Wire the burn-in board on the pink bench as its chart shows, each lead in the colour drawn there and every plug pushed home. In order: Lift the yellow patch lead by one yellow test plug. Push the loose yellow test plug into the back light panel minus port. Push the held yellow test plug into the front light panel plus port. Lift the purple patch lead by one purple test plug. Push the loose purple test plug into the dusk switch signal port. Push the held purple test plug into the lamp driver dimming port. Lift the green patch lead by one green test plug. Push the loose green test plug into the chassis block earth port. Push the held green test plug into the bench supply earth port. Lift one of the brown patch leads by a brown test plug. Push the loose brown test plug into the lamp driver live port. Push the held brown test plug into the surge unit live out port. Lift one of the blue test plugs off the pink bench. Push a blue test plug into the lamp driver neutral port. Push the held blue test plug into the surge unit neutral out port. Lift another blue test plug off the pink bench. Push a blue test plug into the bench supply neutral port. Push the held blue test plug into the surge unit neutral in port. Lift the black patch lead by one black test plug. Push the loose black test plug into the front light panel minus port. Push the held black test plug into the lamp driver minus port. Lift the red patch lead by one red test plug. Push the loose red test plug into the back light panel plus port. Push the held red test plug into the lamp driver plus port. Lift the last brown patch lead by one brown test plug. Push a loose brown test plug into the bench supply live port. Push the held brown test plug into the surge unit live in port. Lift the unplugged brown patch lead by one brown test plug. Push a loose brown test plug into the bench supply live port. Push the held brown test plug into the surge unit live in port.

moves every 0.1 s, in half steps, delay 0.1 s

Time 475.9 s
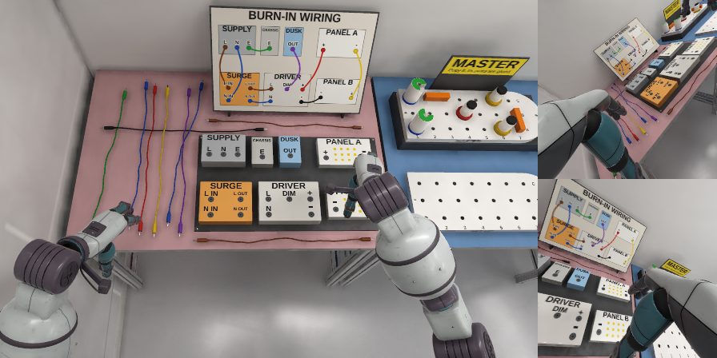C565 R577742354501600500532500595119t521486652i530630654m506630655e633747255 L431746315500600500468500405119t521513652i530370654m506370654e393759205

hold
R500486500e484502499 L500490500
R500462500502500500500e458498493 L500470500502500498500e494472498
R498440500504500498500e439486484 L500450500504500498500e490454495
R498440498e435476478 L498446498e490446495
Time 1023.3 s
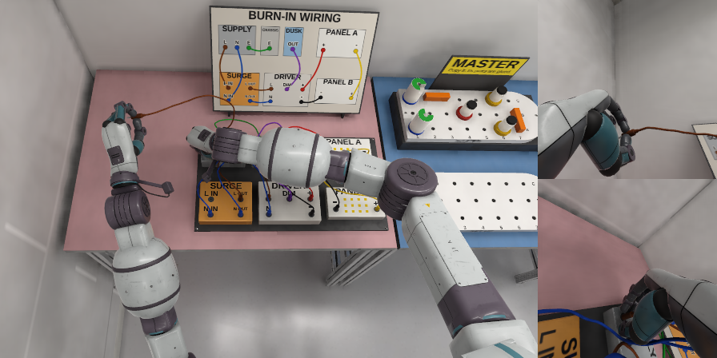C565 R478784400515598516424500565023t521536654i534577655m509581655e598714342 L434723393507540591543581461000t525455633i529430636m509444578e467781238

Ri500501500
Ri500495500
Ri500494500
hold
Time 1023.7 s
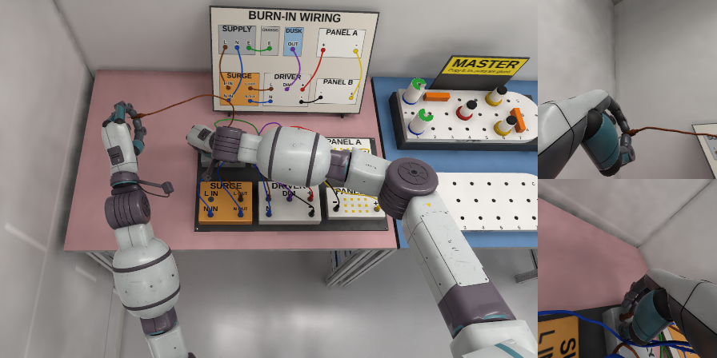C565 R478783400515598517424500565026t521536653i534584655m509580655e599714342 L434723393507540591543581461000t525455633i529430636m509444578e467781238

hold
hold
R499502497 Lt501488495i501513493
hold
hold
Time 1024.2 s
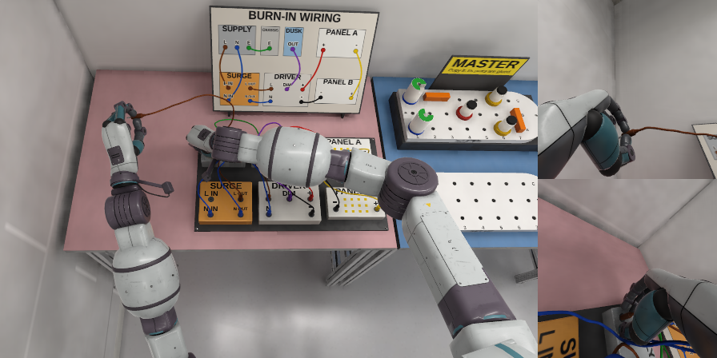C565 R477783400515598517424500566024t521536653i533581655m509580655e598714342 L434723393507540591543581461000t524455633i528430636m509444578e467781238

hold
hold
hold
hold
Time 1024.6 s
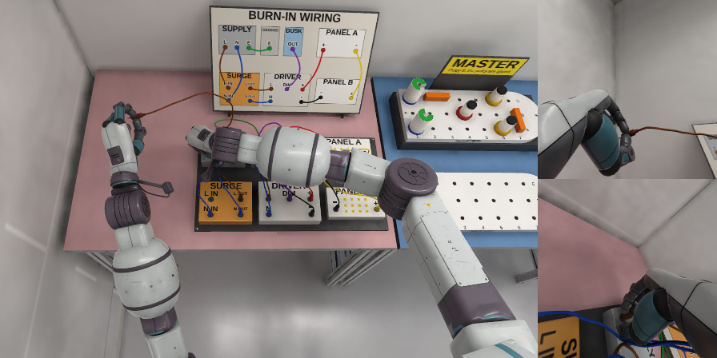C565 R477783400515598517424500565024t521536653i533581655m509580655e598714342 L434723393507540591543581461000t524455633i527430636m509444578e467781238

hold
hold
hold
hold
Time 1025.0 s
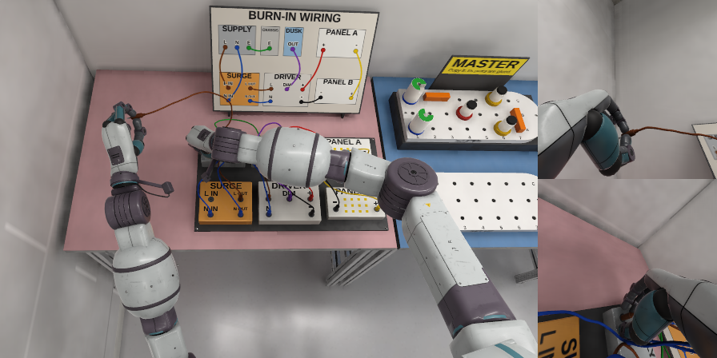C565 R477783400515598517424500565024t521536653i533581655m509580655e598714342 L434723393507540591543581461000t524455633i527430636m509444578e467781238

hold
hold
hold
R495484492
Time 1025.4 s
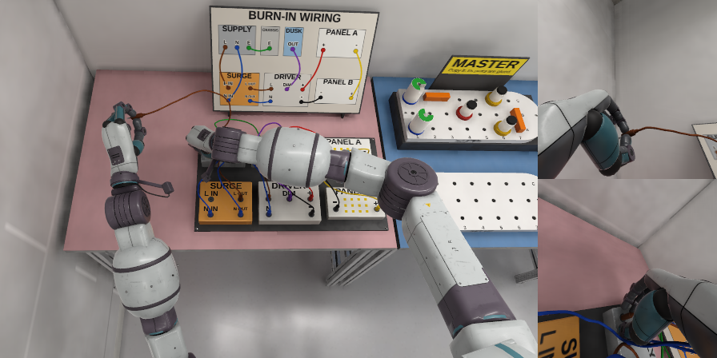C565 R477783400515598517424500565024t521536653i533581655m509580655e598714342 L434723393507540591543581461000t524455633i527430636m509444578e467781238

R490462481497504501500
R490440464490514505500
R494434447481524510500e508482507
R501436434474534514500e515490506
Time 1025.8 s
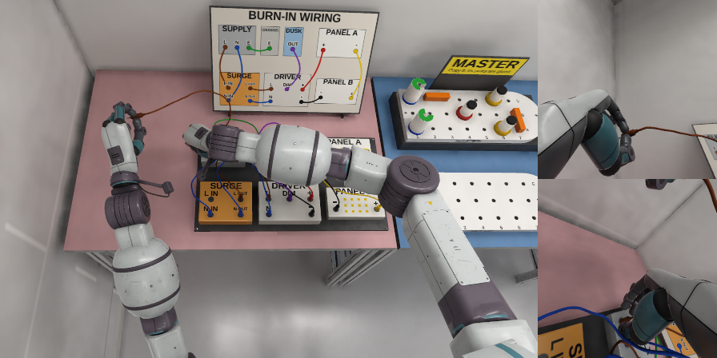C565 R476775394513598511429501570024t521536653i533581655m509580655e599712342 L434723393507540591543581461000t524455633i527430636m509444578e467781238

R506440432468540516500e516498504
R504442437464542517500e513504500
R500438447464544517500e506504500
R493432461464544517500e496500499
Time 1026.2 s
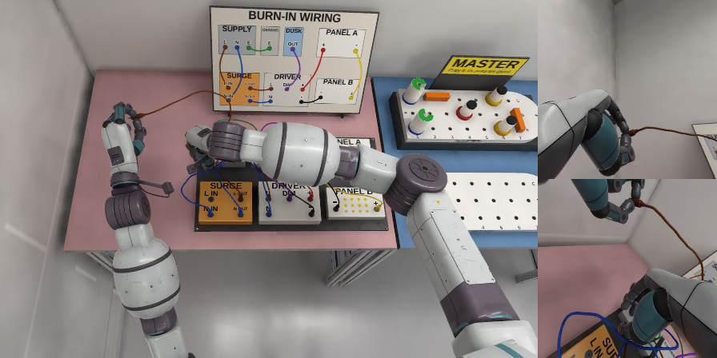C565 R476762380501599488450511586024t521536653i533580655m509580655e602711343 L434723393507540591543581461000t524455633i527430636m509444578e467781238

R486430475464542517500t500499500i500501500m500502500e489496500
R477424492465542519500t500498500i500502500e478490501
R473422505466542517500
R470416512466542517500
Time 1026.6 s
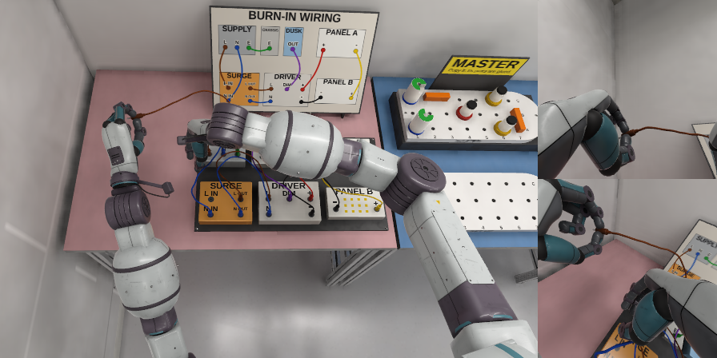C565 R472747375481593467475527593027t521535653i533582655m509582655e601711343 L434723393507540591543581461000t524455633i527430636m509444578e467781238

R467414515466542517500
R468418516466544517500
R467416515466544517500
R466416517468544518500e466476500
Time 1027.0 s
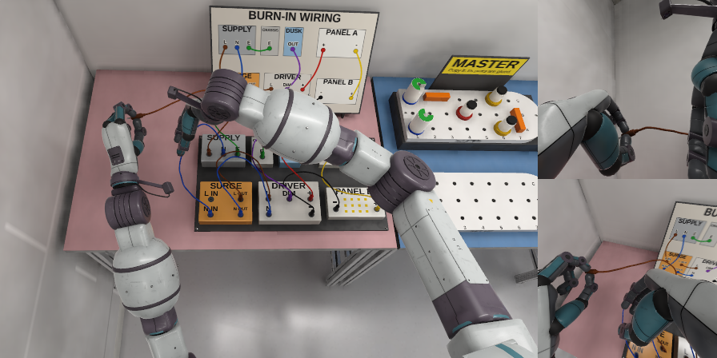C565 R464729378458579456498548588028t521534653i534582655m509582655e593708343 L434723393507540591543581461000t524455633i527430636m509444578e467781238

R465418519468542518500
R458426532470540517500
R454440545473534516500
R450466560481524510500
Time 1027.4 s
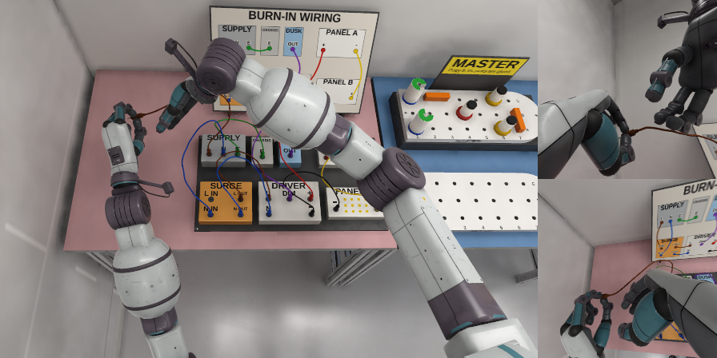C565 R455712384436563456515567573028t521534653i534582655m509582655e585703342 L434723393507540591543581461000t524455633i527430636m509444578e467781238

R453492568490514505500
R463508559497506503500
R476508542e470466493
R491506524e492476499
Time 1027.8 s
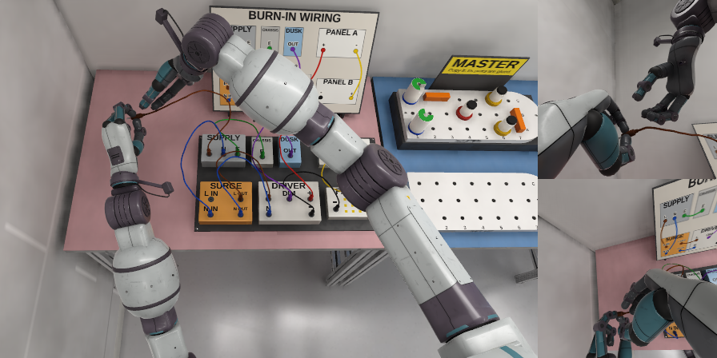C565 R446710396430556456518573566028t521534653i534582655m509582655e572696340 L434723393507540591543581461000t524455633i527430636m509444578e468781238

hold
R502504501
hold
hold
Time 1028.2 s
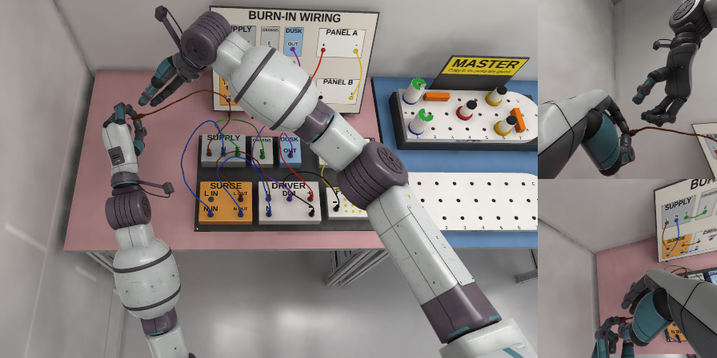C565 R446711398429556457518573566028t521534653i534582655m509582655e571692340 L434723393507540591543581461000t524455633i527430636m509444578e467781238

hold
R500500500
R499498502
hold
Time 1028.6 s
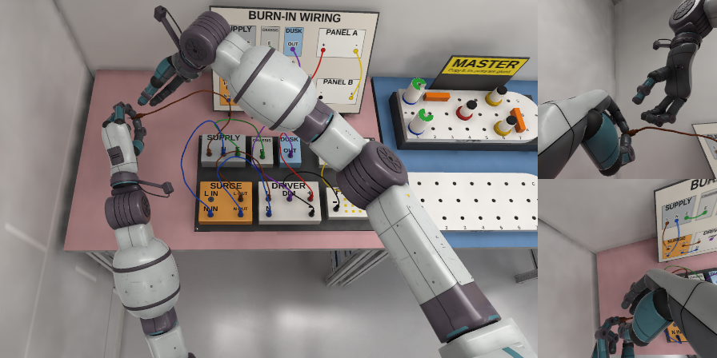C565 R446710398429557457518572567028t521534653i534582655m509582655e571692340 L434723393507540591543581461000t524455633i527430636m509444578e467781238

hold
hold
R491518495e504500501
R484534492e504498501
R479546488e502498501
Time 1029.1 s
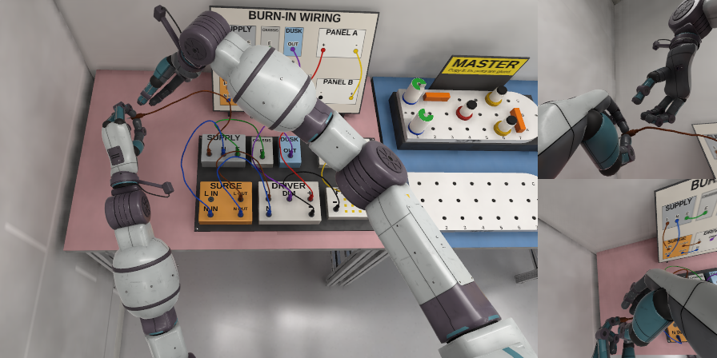C565 R445711398429557457518572567028t521534653i534582655m509582655e571692340 L434723393507540591543581461000t524455633i527430636m509444578e467781238

R477542487e500498500
R478536483e498502499
R483530483e498502499 Lt500489494i503513492
R489514490e500498500
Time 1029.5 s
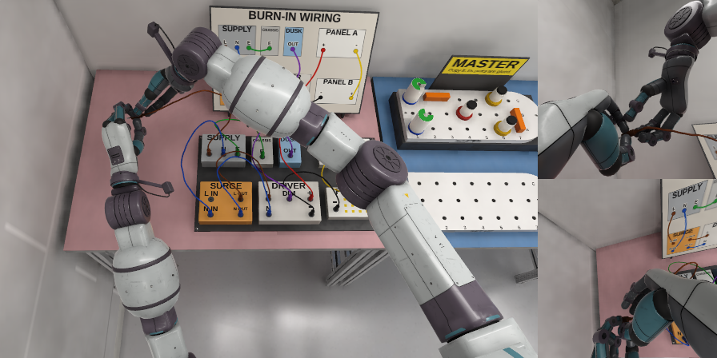C565 R440720395430557457518572567028t521534653i534582655m509582655e570692340 L434723393507540591543581461000t524455633i527430636m509444578e467781238

hold
hold
Rt500503500i500498500m500498500
R500500500t500506500i500495500m500494500
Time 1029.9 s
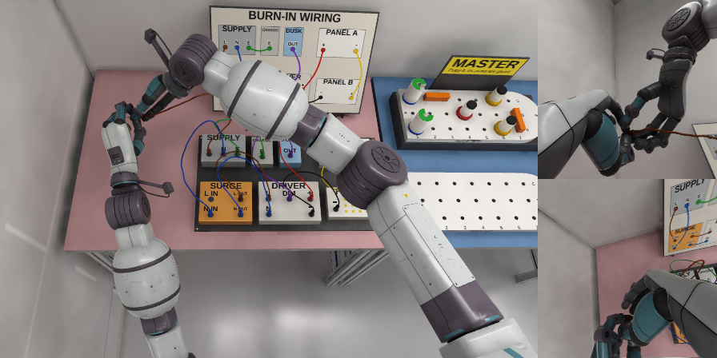C565 R439722394429557457518572567028t521534653i534582655m509582655e570692340 L434723393507540591543581461000t524455633i529430636m509444578e467781238

Ri500495500
Rt500505500i500494500m500494500
Rt500505500i500494500m500494500
Rt500506500i500494500m500494500
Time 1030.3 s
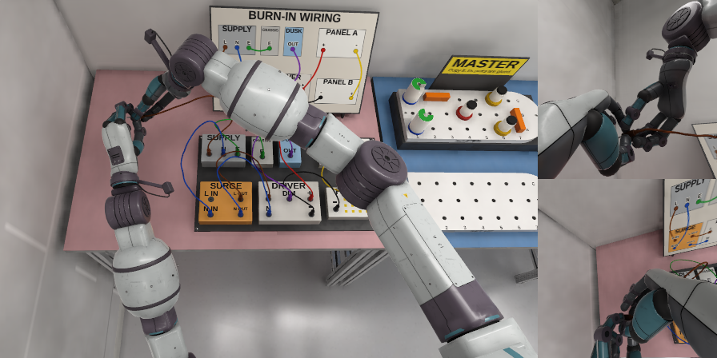C565 R439722393429557457518572567017t521539654i534577655m509576655e570692340 L434723393507540591543581461000t524455633i529430636m509444578e467781238

Rt500507500i500494500m500494500
Rt500508499i500494500m500499499
Rt501509499i500494500
Rt501510498i500494499
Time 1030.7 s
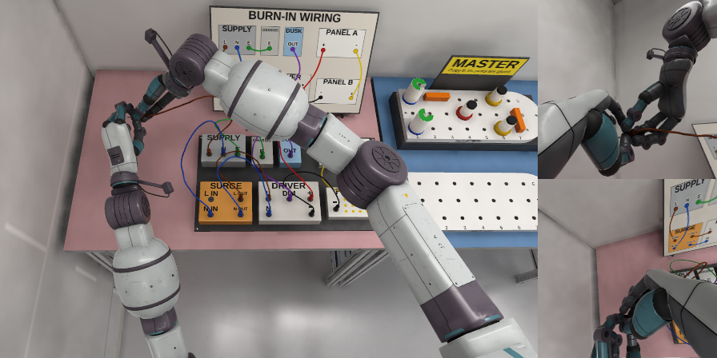C565 R439722394429557457518572567009t521541655i534570655m510572656e570692340 L434723393507540591543581461000t524454633i529430636m509444578e467781238

Rt501508497i499497498m499495498
Rt501511496i498495497m499493498
Rt502512496m499493498
Rt502511497
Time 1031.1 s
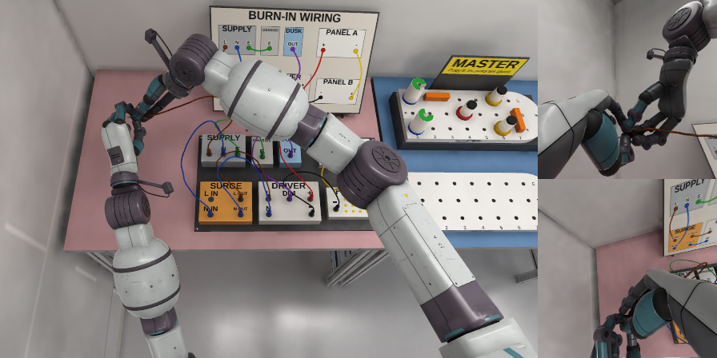C565 R439722394429557457518572567006t520543654i534569655m509571655e570692340 L434723393507540591543581461000t523454633i529430636m509444578e467781238

Rt502512497 Lt502489495
Rt502502500i500497500m500499500 Lt502491496i501510494
Rt502505499i500499500m500498499 Lt501497499i500504498
Rt502509498i499497499m500496499 Lt500501500i499500500
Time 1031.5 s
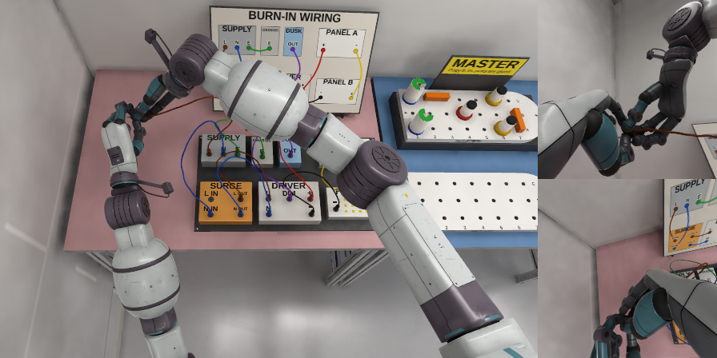C565 R439722394430557457518572567007t520543654i534569655m509571655e570692340 L434723393508540591543581461000t524455633i530430636m509444578e467781238

Rt502513496i499495497m500495497 Li499499500
Rt502510497i499496498m500496498 Lt500501500
Rm500495498 Lt500501500i500499500
Rt502509498i499495499 Lt500504500i501497499
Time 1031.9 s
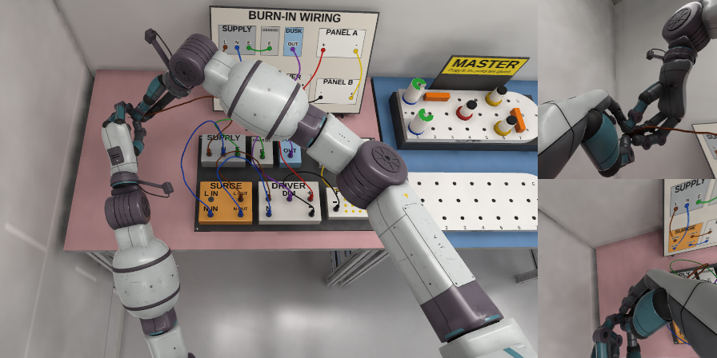C565 R439722394429557457518572567004t520545653i534569654m509571655e570692340 L434723393508540591543581461000t523456632i529429636m509444578e467781238

Rt502510497 Lt501509501i500491499m500501504
Rt502511497i499494498m499494497 Lt501512503i499488499m500502509
Lt501511502i497489499m500502509
Lt501508501i497496500m500500508
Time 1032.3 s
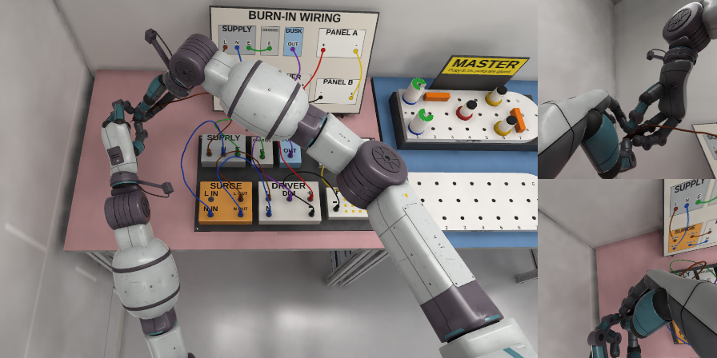C565 R439722394430557458518572567000t521549653i534566654m509571655e570692340 L434723393508540591543581461011t523464633i528419635m509446585e467781238

Rt501507498 Li498502500m500500506
Lt501501500
Rt500504499i499499500m500496499 Lt500495499m500500502
hold
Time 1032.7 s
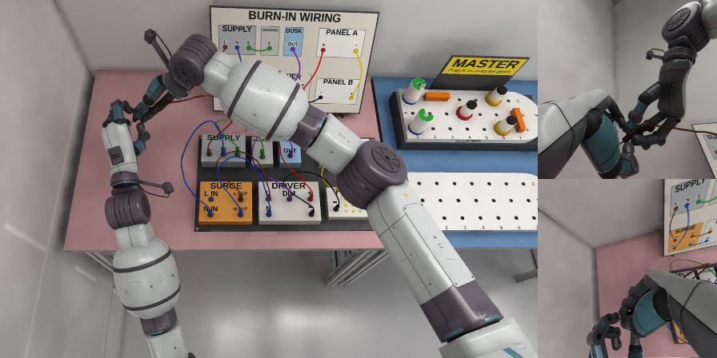C565 R439722393430557457518572567000t522549653i534565654m509570654e570692340 L434723393507540591543581461016t524469634i526419635m509446592e467781238

Lt500495500
hold
Lt500497500
Lt500498499
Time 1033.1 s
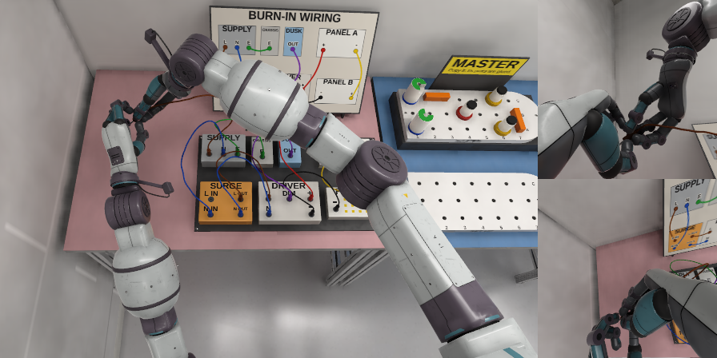C565 R439722394429557457518572567000t521549653i533566654m509569654e570692340 L434723393507540591543581461011t524464633i526419635m509446593e467781238

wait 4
Lt501500500
L496500499
L485502490
R503500499 L469506476
R516494497505494498500 L451510454498500499500t501500500
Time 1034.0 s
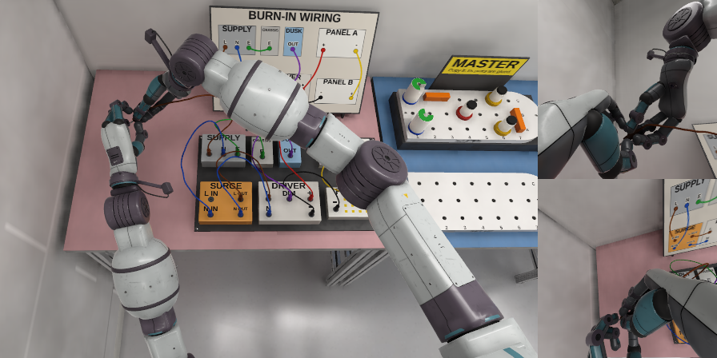C565 R439722394429557457518572567000t522549653i533566654m509570655e570692340 L433723392507540591543581461011t524464633i526419635m509446593e466781237

R532490495512486496500 L439512435496498499500t500503500i500498500
R540490485520472492500 L439512411492494499500t499507501i499494500
R538500473528462489500 L445514394488492498500t499509501i499491500
R533504468533456487500 L453512395486490497500t500509500i499492500
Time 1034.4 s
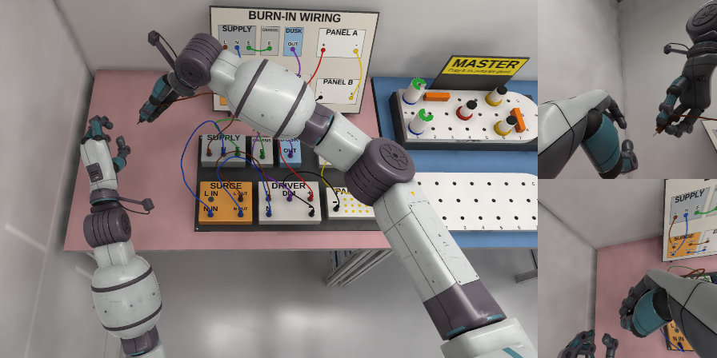C565 R444721392435562455513567573000t522549653i533566654m509570655e576692342 L422726380506543590544580459015t524467633i526417635m509446593e458780225

R530504466533454487500 L459510408488492498500
R529504468533454487500e534484511 L469510433490494498500
R529508468533456487500 L478508456494496500500i500499500e503504469
R530506466533456487500 L491504479e508504490
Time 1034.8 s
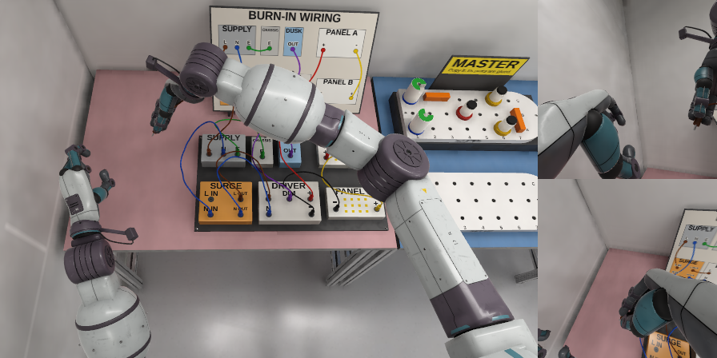C565 R452723385456578455493547588000t522549653i533566654m509570655e583690344 L413729361502550587548576456027t524475633i525409635m509446593e456782210

R530506464533454487500 L498502493498498499500e505504498
R530504464533454487500
R528506464533456487500
R529506462531456486500
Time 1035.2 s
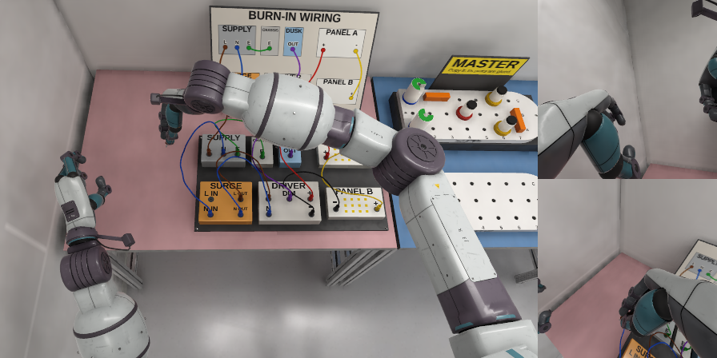C565 R459724379478591465468527591000t522549653i533566654m509570655e590688346 L412729358501551586549575455028t524475633i525408635m509446593e457783208

R529506462531456486500
R531506462533454487500t500506498m500496498e536482507
R532510461533454487500e537480505
R534510461533456487500e537482505
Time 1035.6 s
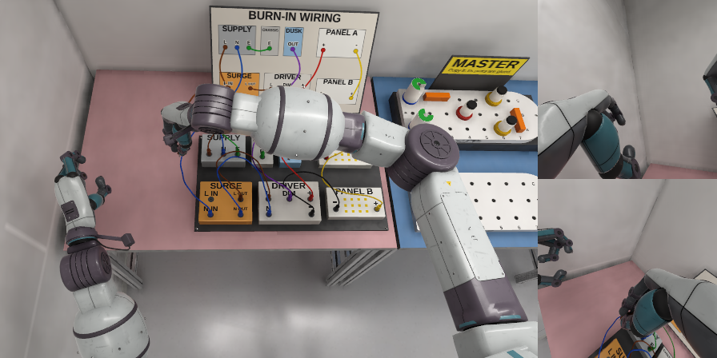C565 R465726372495599483442511581000t522549653i533566654m509570655e597685347 L412729358501551586549575455028t524475633i525408635m509446593e457783209

R532514461531456486500e537486505
R533522463531456486500e537492505
R532530465531456486500e537496503
R535548468530458488500e540504502
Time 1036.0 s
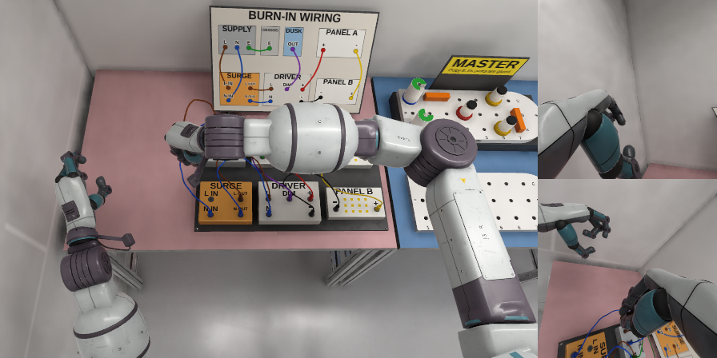C565 R473729365507599508420501560000t522549653i533566654m509570655e605682348 L412729358501551586549575455028t524475633i525408635m509446593e457783208

R533570474526462488500
R527598491518474492500
R515614506508486496500e517556494 L499500502
R508618514e507560492
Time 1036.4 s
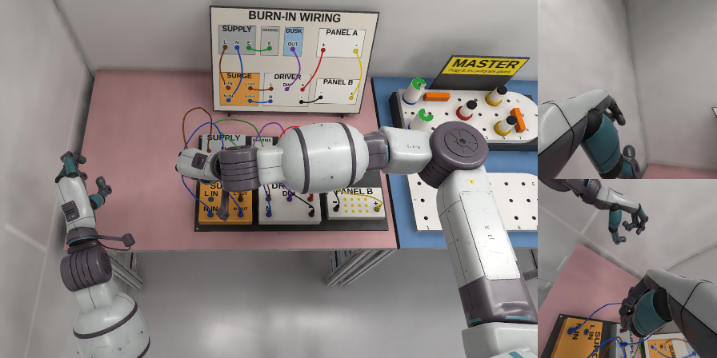C565 R479742360510595529407498538000t522549653i533566654m509570655e612686348 L412729358501551586549575455028t524475633i525408635m509446593e457783209

R502610511500500500500e501558492
R502600505i500498499e499556491
R501586503t501507498i500497499m500495498
R501562503t501508498i499497499
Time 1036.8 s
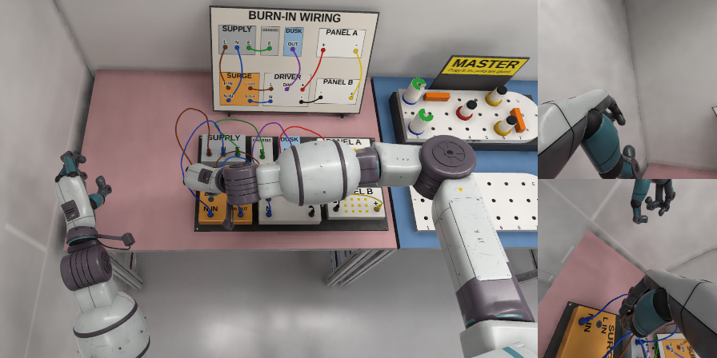C565 R480765363510595529407499536000t522549653i533566654m509570655e613698347 L412730358501551586549575455028t524475633i525408635m509446593e457783209

R500548500t500507498i499498499
R500526500t500505498m500496498
R500510500
hold
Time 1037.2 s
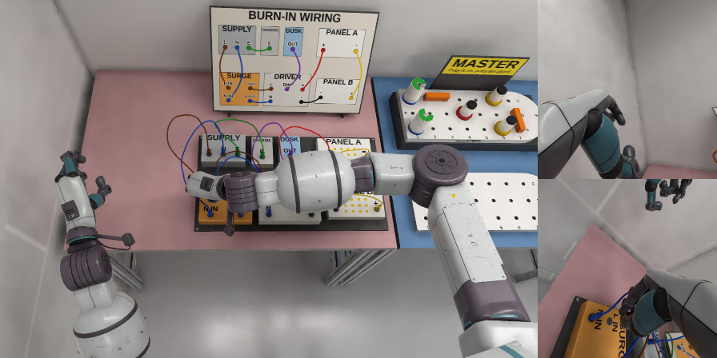C565 R480775363510595529407499536000t522549653i534566654m509570655e612704345 L412729358501551586549575455028t524475633i525408635m509446593e457783209

hold
hold
hold
hold
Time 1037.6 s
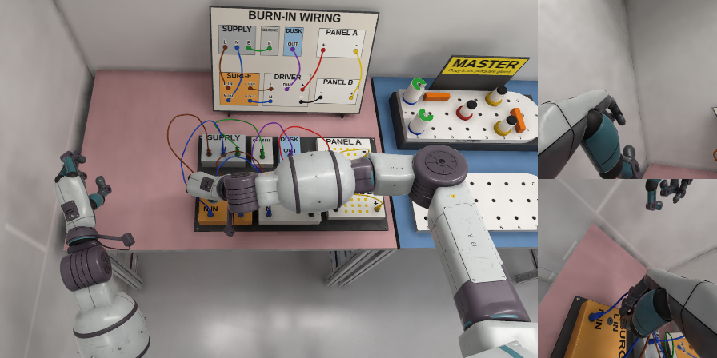C565 R480776363510595530407499536000t522549653i534565654m509570654e613704345 L412729358501551586549575455028t524475633i525408635m509446593e457783209

hold
hold
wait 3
R504508500488500504500
R508516503475500510500
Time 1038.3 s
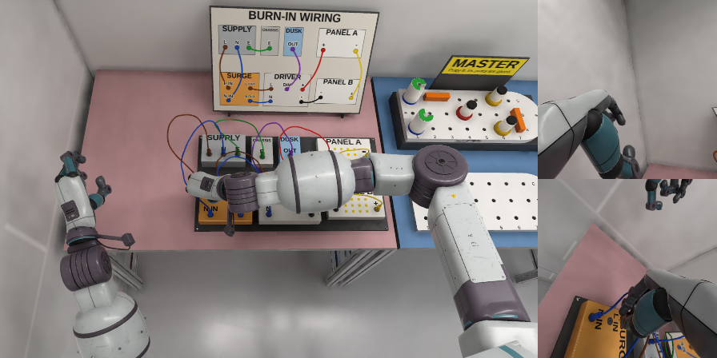C565 R480776363510595530407499536000t522549653i534565654m509570654e613704345 L412729358501551586549575455028t524475633i525408635m509446593e457783209

R509522505470500512500
R506522507472500511500t500507498m500495498e520510497
R502518507483500506500t500508498i499497499
R498514506
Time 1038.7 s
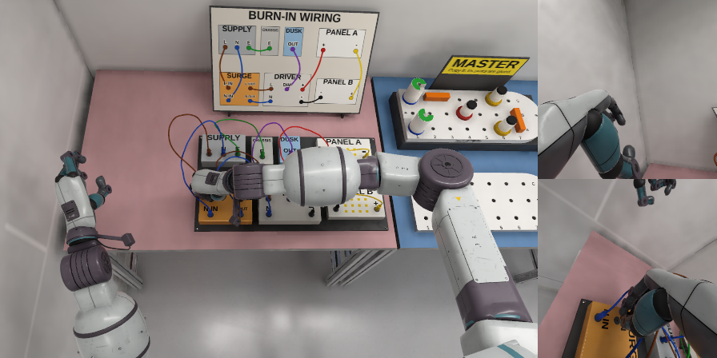C565 R482780363504599512407499536000t522549653i534565654m509569654e617707345 L412729358501551586549575455028t524475633i525408635m509446593e457783209

R496512500497500501500
R498512499t500505499i499498500m500496499
R500508500t500505498
hold
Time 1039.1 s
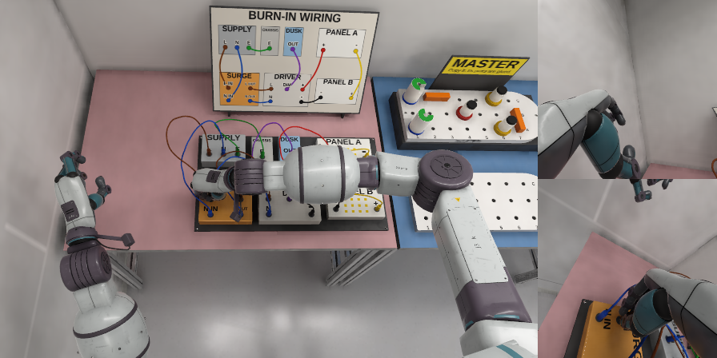C565 R481782363502600509407499536000t522549653i533566654m509570655e617708344 L412729358501551586549575455028t524475633i525408635m509446593e457783209

Rt500507498i499497499m499495498
Rt500508498m499494498
Rt500509497i499496498
R502504501t501511496m500494497
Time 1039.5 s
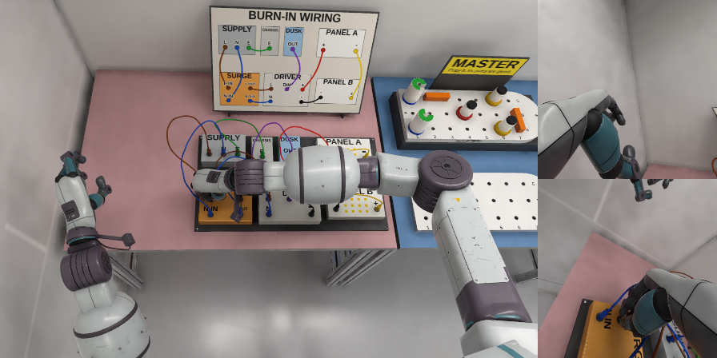C565 R481782363502600509407499536000t522549653i533565654m508569655e617709344 L412729358501551586549575455028t524475633i525408635m509446593e457783209

R502510501t501516494i499493497m500491495
R504516500t501517494
R504522500
R504522500
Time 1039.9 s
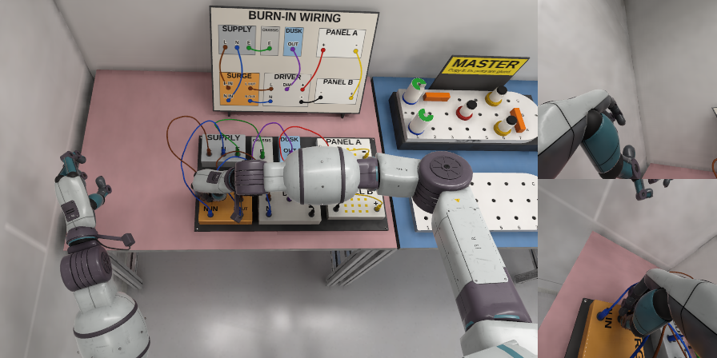C565 R481784363502600509407499536000t522550653i534564654m509569654e617709344 L412729358501551586549575455028t524475633i525408635m509446593e457783209

R503526499
R502526501
R500518500
hold
